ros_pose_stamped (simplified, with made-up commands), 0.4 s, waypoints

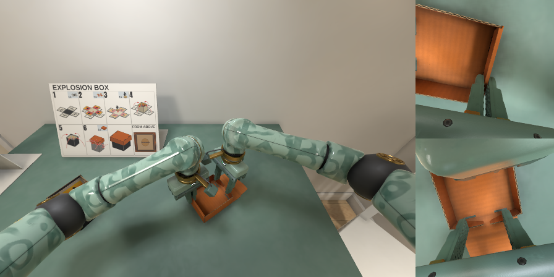R 488 -55 847, -8 14 -99, 83 56 1, 52. L 442 51 834, -1 0 -100, -57 82 1, 5. Base. Camera 171 0 1327, 75 -1 -66, -1 -100 0
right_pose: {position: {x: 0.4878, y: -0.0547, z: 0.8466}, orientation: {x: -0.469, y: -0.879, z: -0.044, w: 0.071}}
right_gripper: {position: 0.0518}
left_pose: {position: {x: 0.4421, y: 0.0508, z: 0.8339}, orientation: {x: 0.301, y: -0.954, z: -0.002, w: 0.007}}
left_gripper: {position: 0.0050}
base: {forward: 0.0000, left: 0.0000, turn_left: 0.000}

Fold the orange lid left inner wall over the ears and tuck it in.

right_pose: {position: {x: 0.4872, y: -0.0556, z: 0.8436}, orientation: {x: -0.468, y: -0.879, z: -0.045, w: 0.076}}
right_gripper: {position: 0.0525}
left_pose: {position: {x: 0.4439, y: 0.0502, z: 0.8277}, orientation: {x: 0.300, y: -0.948, z: 0.031, w: 0.104}}
left_gripper: {position: 0.0055}
base: {forward: 0.0001, left: -0.0002, turn_left: -0.001}
